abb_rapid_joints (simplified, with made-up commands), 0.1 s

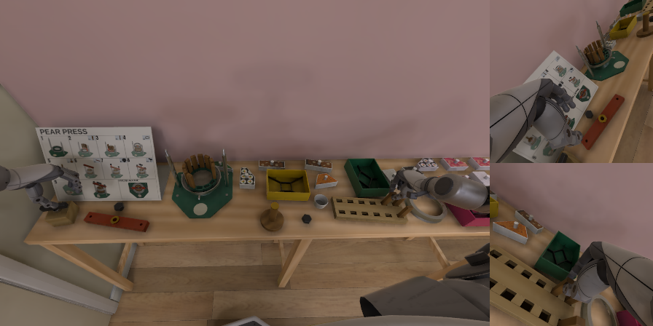R joints 10 97 -72 90 -52 -13 163, 415 -657 940, 7 -2 -100, 94 -33 7, 1, tips 16 36 134, 18 59 135, 7 47 79, -11 44 70. L joints 53 83 -73 107 94 -31 -13, 607 400 1058, 0 0 -100, -72 70 0, 48, tips 13 -18 134, 24 -83 136, 6 -83 135, -11 -84 131. Torso joints 901. Base. Head -15 48. Camera 131 -22 1597, 64 -17 -75, -26 -97 0
T_ROB_R: MoveAbsJ [10.2,97.3,-72.0,90.3,-51.6,-13.5,163.4], v10, fine, tool0;
T_ROB_R: g_MoveTo 0.8;
T_ROB_R: Set_thumb [16.2,36.4,134.1];
T_ROB_R: Set_index [17.5,59.4,135.3];
T_ROB_R: Set_middle [7.1,47.3,79.4];
T_ROB_R: Set_ring [-10.7,43.6,70.4];
T_ROB_L: MoveAbsJ [53.4,83.5,-72.9,107.3,94.0,-31.1,-13.4], v10, fine, tool0;
T_ROB_L: g_MoveTo 48.3;
T_ROB_L: Set_thumb [13.3,-18.4,134.0];
T_ROB_L: Set_index [24.5,-82.8,135.7];
T_ROB_L: Set_middle [6.3,-83.1,135.0];
T_ROB_L: Set_ring [-11.2,-83.8,131.3];
Set_torso [900.7];
Set_base [0.0,0.0,0.0];
Set_head [-15.1,48.1];

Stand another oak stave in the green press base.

T_ROB_R: MoveAbsJ [8.9,100.1,-70.3,94.8,-44.5,-14.3,156.8], v200, fine, tool0;
T_ROB_R: g_MoveTo 0.0;
T_ROB_R: Set_thumb [20.2,69.4,118.2];
T_ROB_R: Set_index [23.5,28.4,118.3];
T_ROB_R: Set_middle [7.1,47.3,75.4];
T_ROB_R: Set_ring [-10.7,43.6,67.9];
T_ROB_L: MoveAbsJ [53.3,83.4,-73.0,107.2,94.0,-31.0,-13.5], v10, fine, tool0;
T_ROB_L: g_MoveTo 48.4;
T_ROB_L: Set_thumb [13.4,-18.0,133.6];
T_ROB_L: Set_middle [6.3,-83.3,135.0];
T_ROB_L: Set_ring [-11.3,-84.4,131.3];
Set_torso [901.9];
Set_base [-0.2,-0.1,0.0];
Set_head [-14.9,48.0];
